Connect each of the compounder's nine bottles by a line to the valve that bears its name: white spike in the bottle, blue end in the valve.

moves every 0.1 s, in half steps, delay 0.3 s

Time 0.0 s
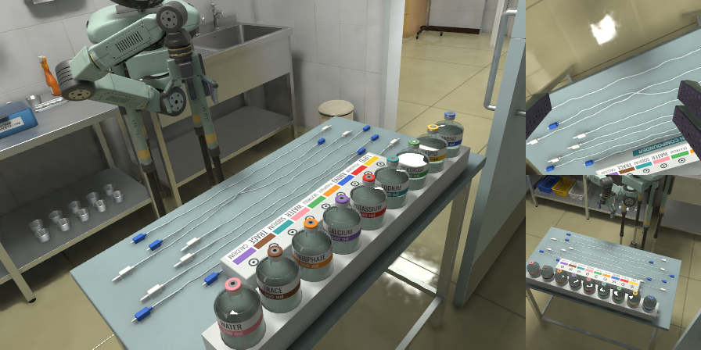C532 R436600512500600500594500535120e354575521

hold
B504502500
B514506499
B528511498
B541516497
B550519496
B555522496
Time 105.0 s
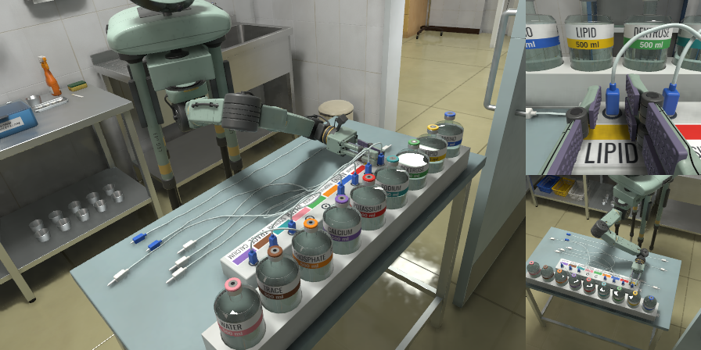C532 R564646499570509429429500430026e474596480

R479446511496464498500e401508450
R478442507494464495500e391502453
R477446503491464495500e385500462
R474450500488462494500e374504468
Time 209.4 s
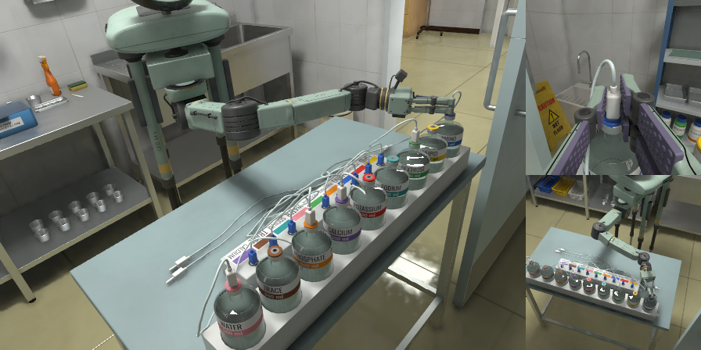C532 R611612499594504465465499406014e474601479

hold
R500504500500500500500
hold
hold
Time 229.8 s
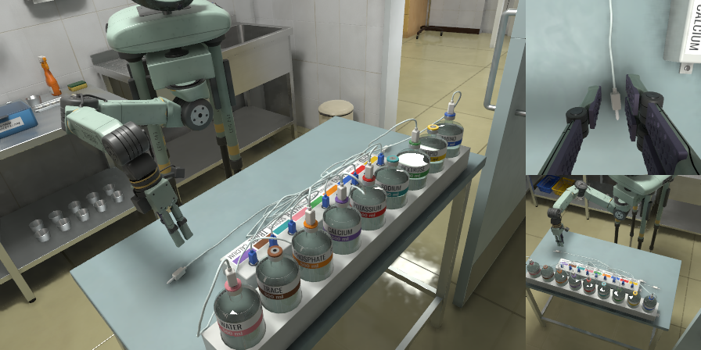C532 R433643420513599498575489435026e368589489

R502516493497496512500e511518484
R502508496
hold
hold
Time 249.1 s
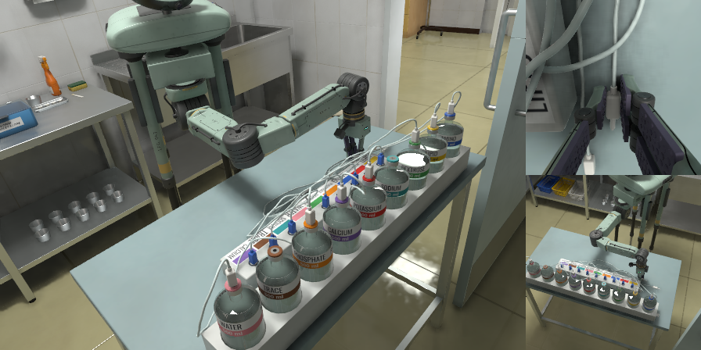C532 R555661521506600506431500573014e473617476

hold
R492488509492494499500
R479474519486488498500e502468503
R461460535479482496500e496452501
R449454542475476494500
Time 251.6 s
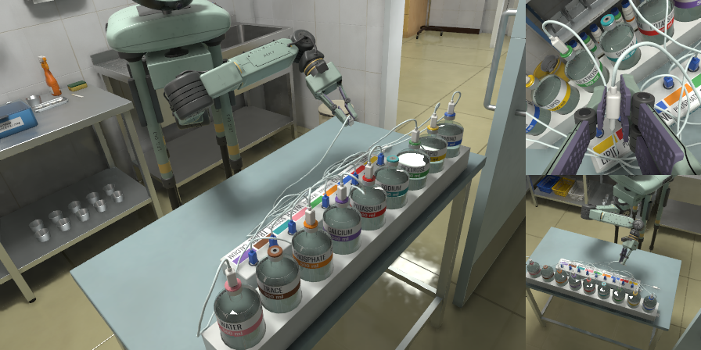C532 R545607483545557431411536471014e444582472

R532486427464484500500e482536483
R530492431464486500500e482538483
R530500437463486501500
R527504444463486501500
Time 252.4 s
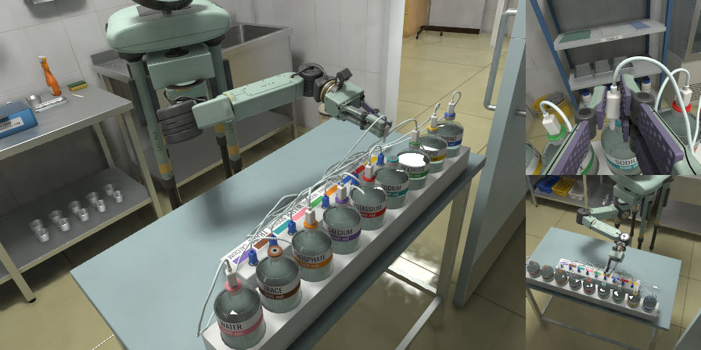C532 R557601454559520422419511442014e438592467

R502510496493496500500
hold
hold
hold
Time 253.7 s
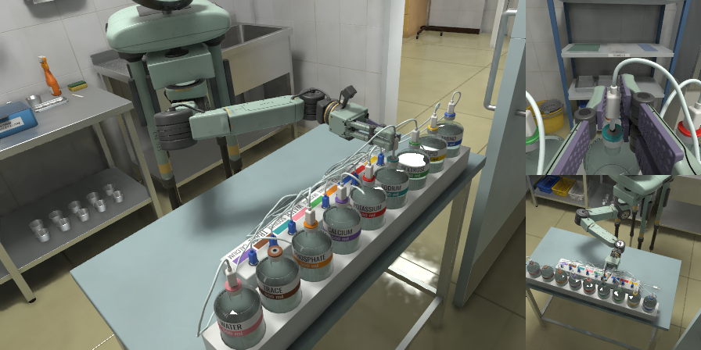C532 R560607448565509424424499435014e435596465

R500514500
R500516500
R501516502
R501514502
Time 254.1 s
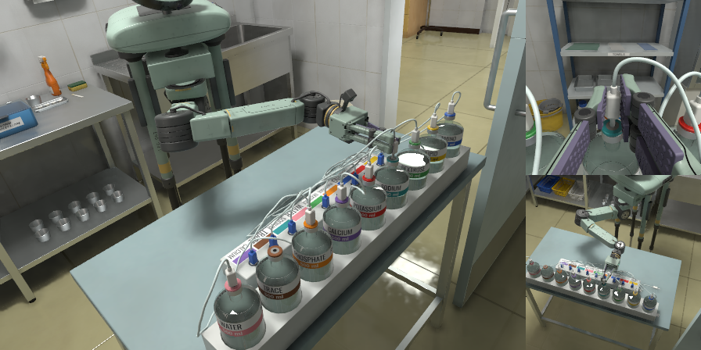C532 R560608448565508424424499435014e435597465

R500518500
R500520500
R502524499
R502528499
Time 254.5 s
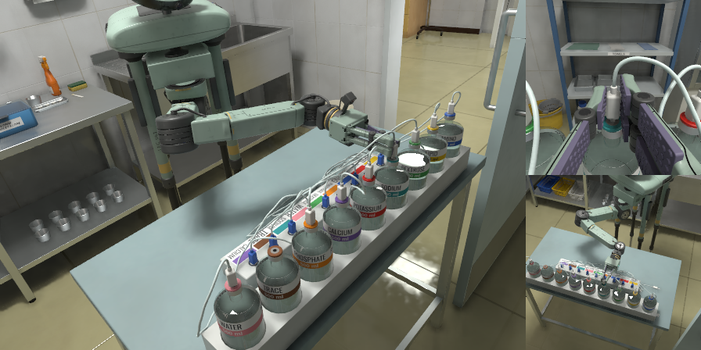C532 R560610448564508424424499435014e436598465

R500522500
R502526499
R502530499
R502534499
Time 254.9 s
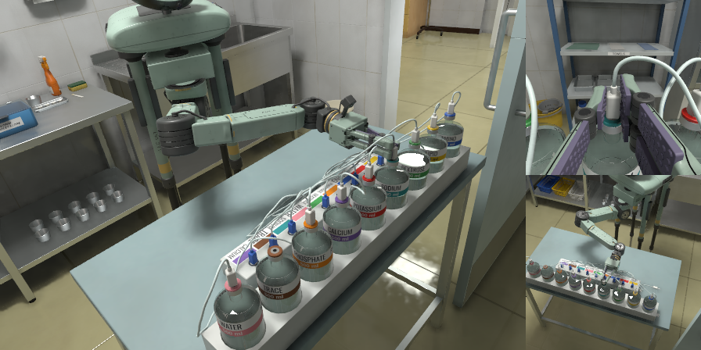C532 R560612448565507424424498435014e436599464

R502538499
R502544499
R503504498501500502500
hold
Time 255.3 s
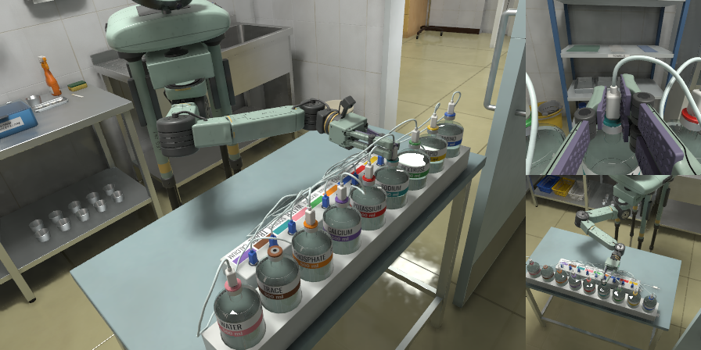C532 R560612448565505424424498435014e436600464

hold
hold
hold
hold
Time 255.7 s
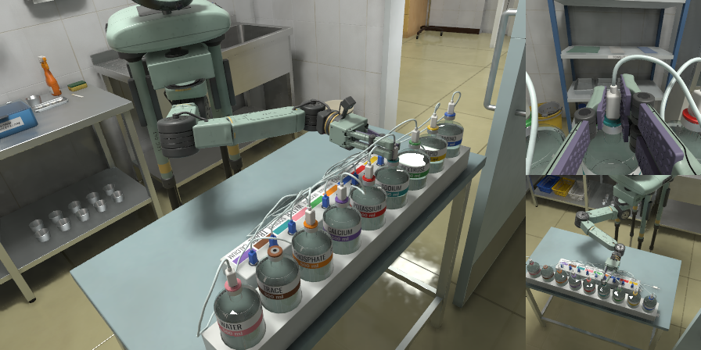C532 R560612448565505424424498435014e436600464

R500500497
R500496497
hold
hold
hold
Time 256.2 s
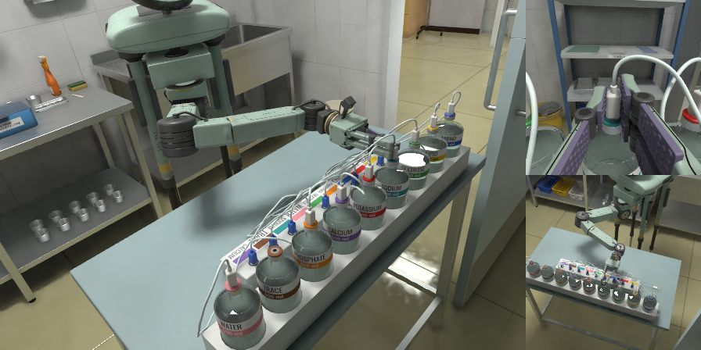C532 R560612448565505424424498435014e436600464

R500496500499500498512
hold
hold
R500502500
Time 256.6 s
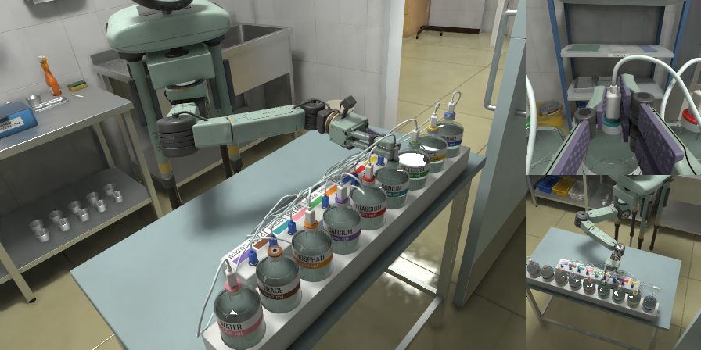C532 R560612448565506424424498435014e436600464

hold
hold
R495500506
R487500515
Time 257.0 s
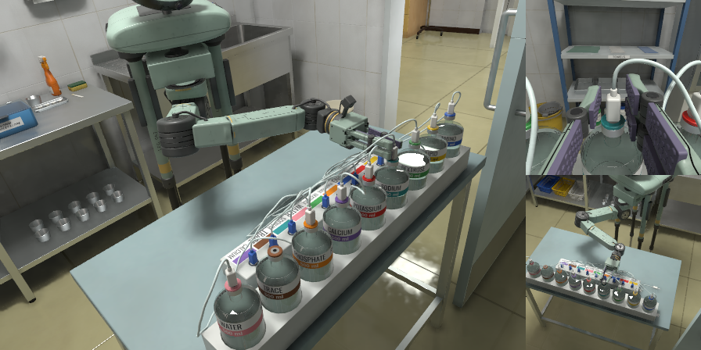C532 R560612448565505424424498435026e436600464

R481500522504502502500
R483498523512504503500
R484496525521508504500
R486496528528512504500
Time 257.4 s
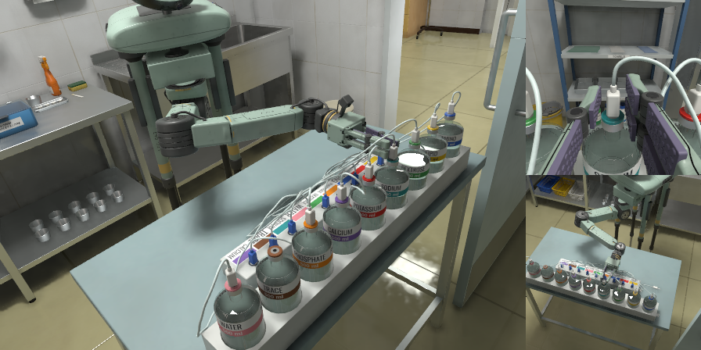C532 R558612450565506424424499435026e435600464

R490498533532512503500
R492498536534514504500
R497500538535514506500
R501500540534514504500
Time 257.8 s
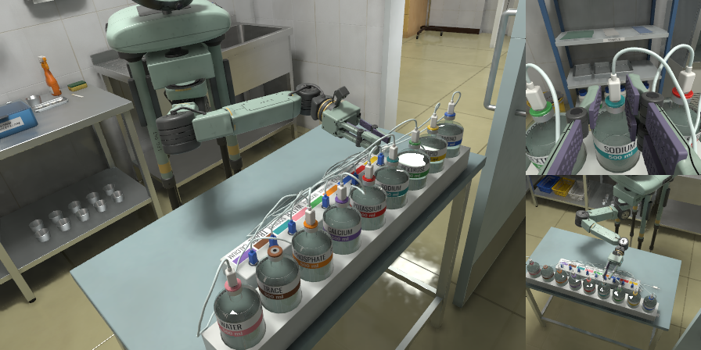C532 R555611457559523422419509442026e437598465

R503502540534516504500
R505502542534516504500
R509502544532516503500
R513504546532518503500
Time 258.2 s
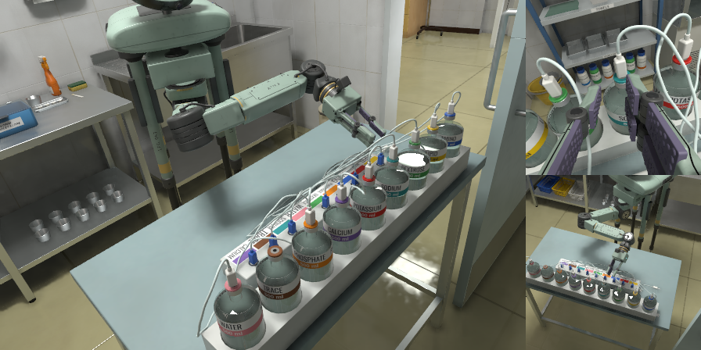C532 R554611465549544425413519454026e446597467

R515508549532520506500e557486524
R516510551532520506500e552468531
R518508552531520504500e550472532
R522510554530522502500e550472535
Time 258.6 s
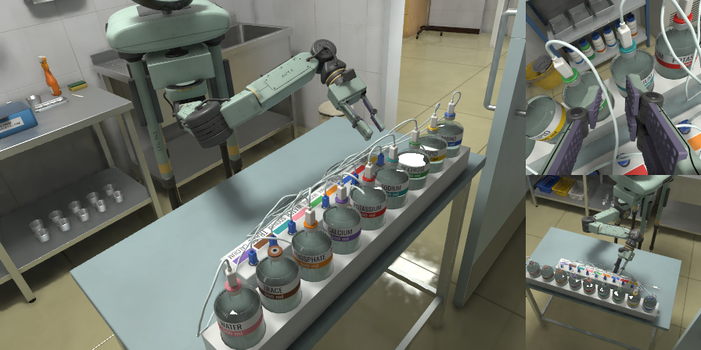C532 R556612474540560431409525469026e455597470

R524514557530522502500e551476537
R525516559530522502500e551484537
R527518558528524504500e548484539
R527520558527524502500e548488539
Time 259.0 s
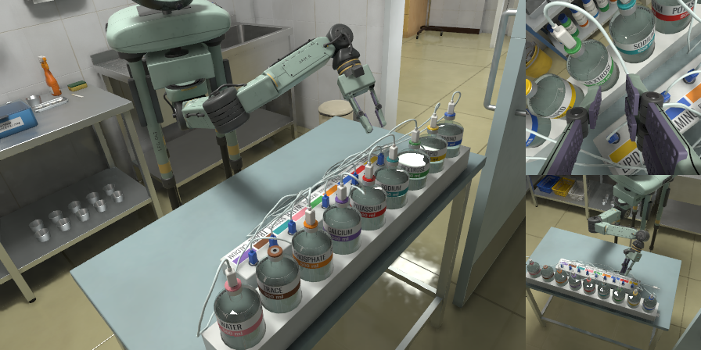C532 R560614485528576441404527489026e466591476

R528524559527524502500
R528528562527526502500
R529532561526526500500e542504535
R528532559524526502500e534500534
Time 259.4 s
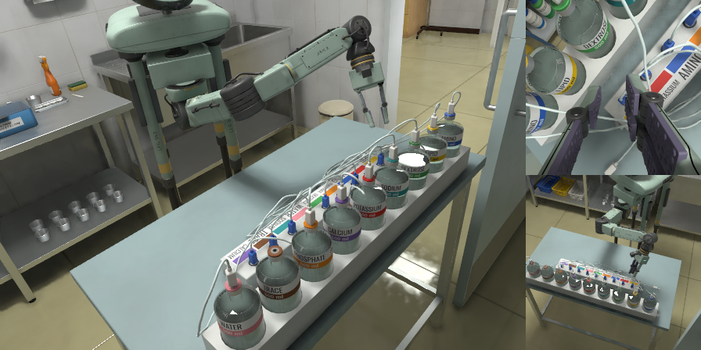C532 R566618497517587454404525512026e476588485

R525534559523526500500e537514532
R525540559524526499500e535528526
R523544556524528499500e526522520
R522546554524528499500e522514519
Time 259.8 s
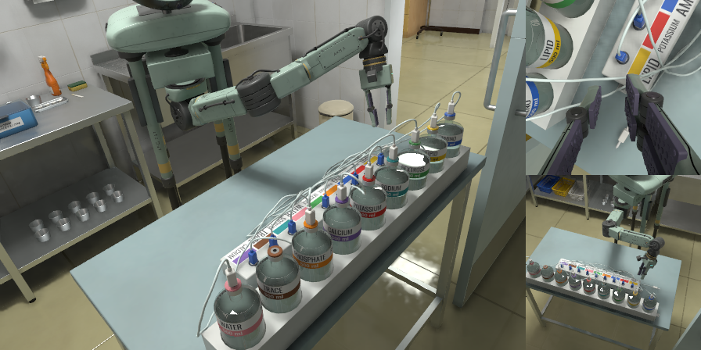C532 R572624511508595469408519535026e486590493

R519550551524526499500e516520511
R516556551526528498500
R513554543525526496500
R508550534520522497500
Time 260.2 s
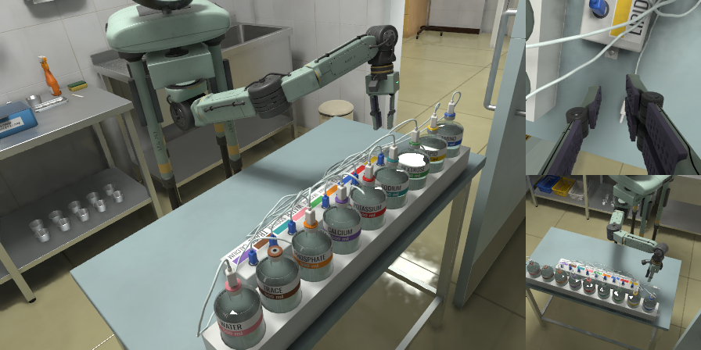C532 R577634523503599485418511555026e493594498

R504542522516516498500
R503536513513512497500
R502522506509508495500
hold
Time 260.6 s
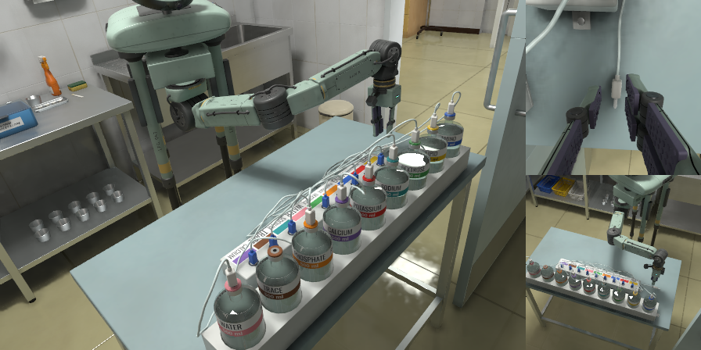C532 R579645531504600500429502570026e495602498

hold
R500500500
hold
R503516500
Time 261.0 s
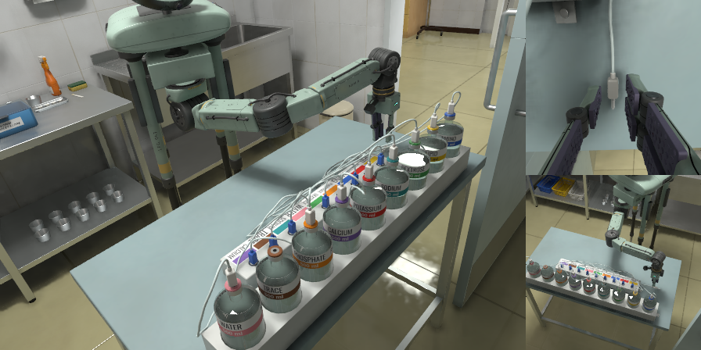C532 R579649532506600505433500574026e494607495

R504540502501498502500e503512500
R504554502
R504546502
R503532500
R501520502
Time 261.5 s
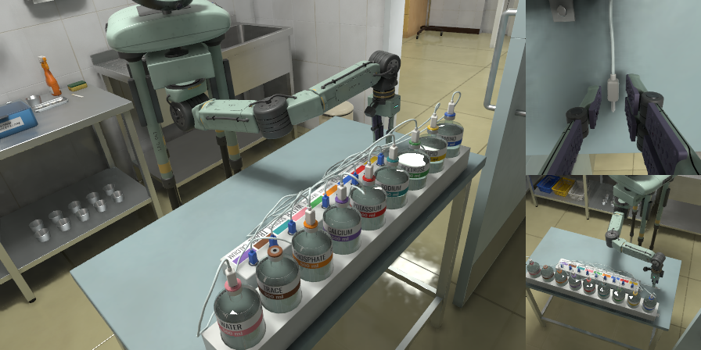C532 R580653533505600506432500573026e494608495

R500512500
hold
hold
R500500500500500500474
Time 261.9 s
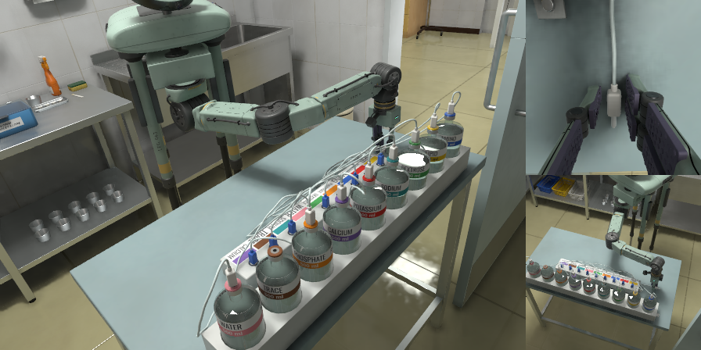C532 R580661533505600506432499573026e494612495

hold
hold
hold
hold
hold
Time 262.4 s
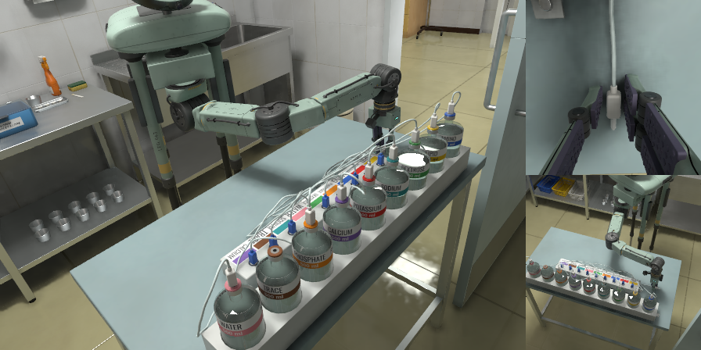C532 R580661533505600506432499573020e494612495

hold
hold
hold
hold
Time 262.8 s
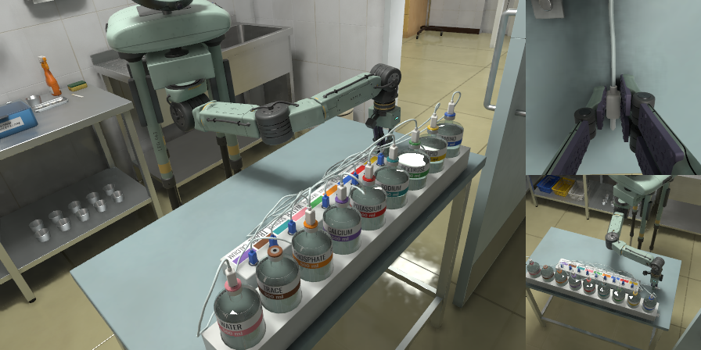C532 R580661533505600506432499573014e494612495

R483490513498498501500
R461478528498496504500
R433464531496492505500
R412456527496490505500e467474467
R402456510495488504500e450470455
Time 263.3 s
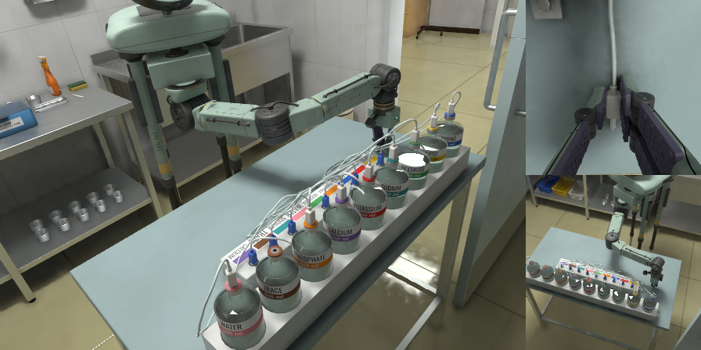C532 R579660534505600506432499573014e494612494

R397460491494486502500e441474450
R400464471493484500500e435480449
R401466457490484497500e424476447
R407468448489486499500e411450453
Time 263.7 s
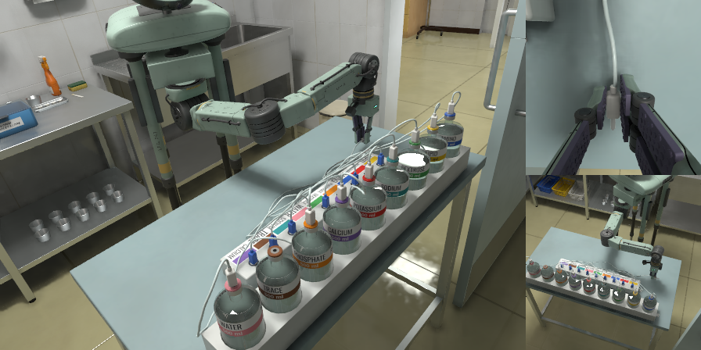C532 R562652539503600502427501568014e487607487

R409470441489486499500e404448458
R412470434486488498500e402462462
R418472430485488497500e406480466
R421472424483488498500e405484472
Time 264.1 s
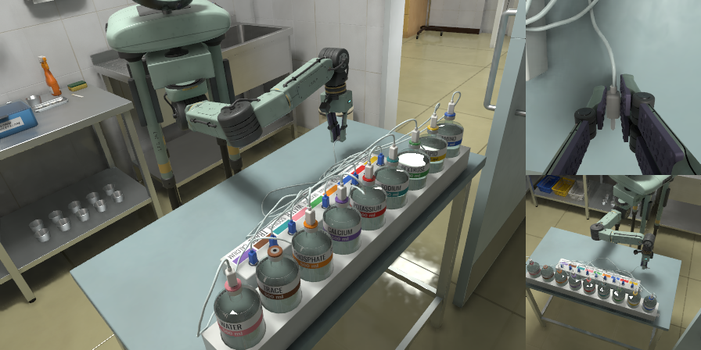C532 R542645531505600496420507559014e470600476

R423470420480490497500
R427470415477492500500e402480485
R431470414477492500500e393456499
R436468410474492500500e391456506
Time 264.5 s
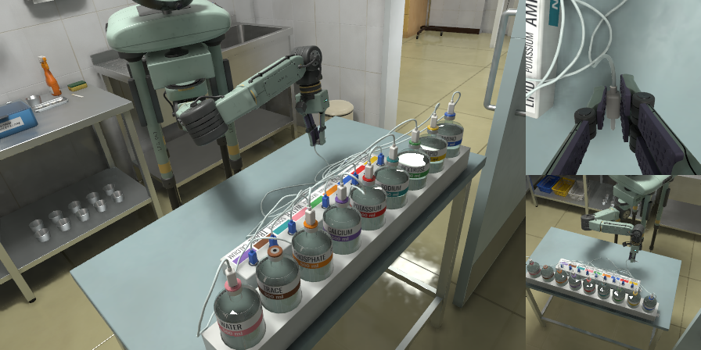C532 R524639516509599486415516550014e449594469

R438466409473492501500e402474507
R442466406471492502500e412490507
R450466405471494502500e420492511
R453464403467494503500e423492514
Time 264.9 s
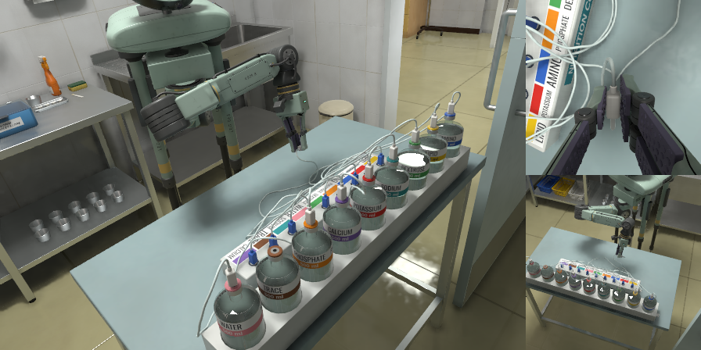C532 R509632498512595470412525542014e427588467

R457464402465494504500e429494517
R463464400465494504500e436494519
R468462396464494505500e442492520
R474462394464492505500e447494520
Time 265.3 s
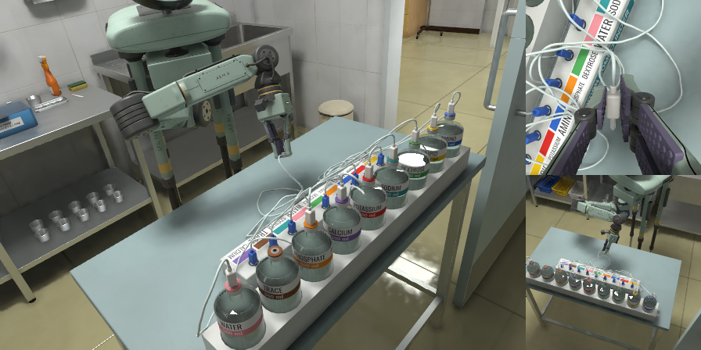C532 R498625478513586451410531531014e409586469

R478464393462492507500e456510511
R484466394462490507500e463516508
R488468393463490508500
R491466391462488509500
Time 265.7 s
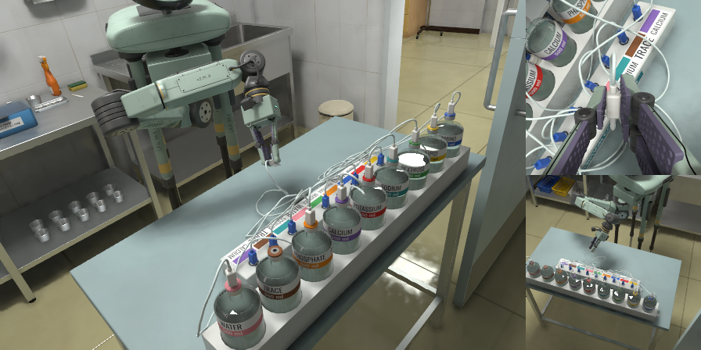C532 R490617456514572431408534517014e396585473

R496468390463488508500
R500472392465486510500
R503476386466484511500e482510506
R507480391466482511500e487512503
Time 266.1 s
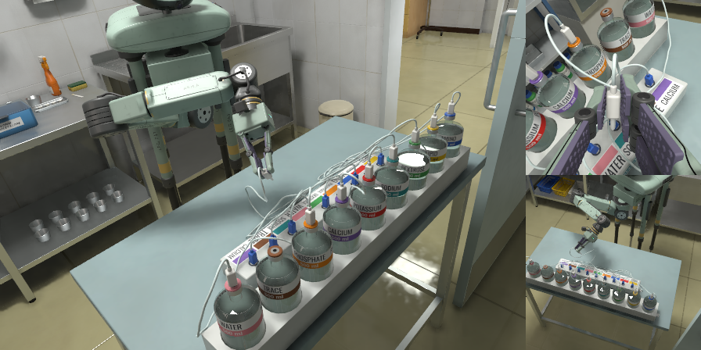C532 R487610433515552416405531502014e389587475

R509480390467482513500
R510486389469480512500
R513492392470478513500
R511500406474478512500
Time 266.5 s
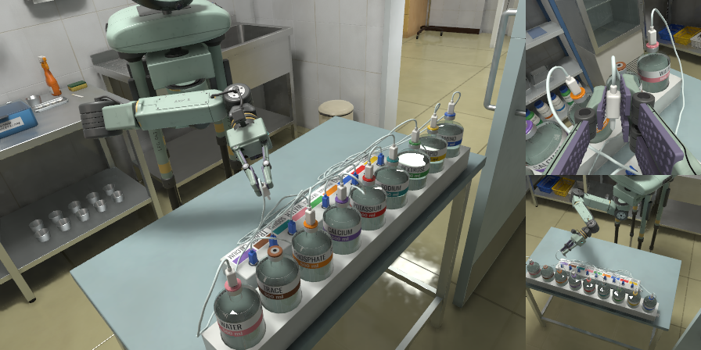C532 R488604407522529407403519483014e385590476

R512506427480482510500
R511510451485486507500
R508514471488488504500
R505512486
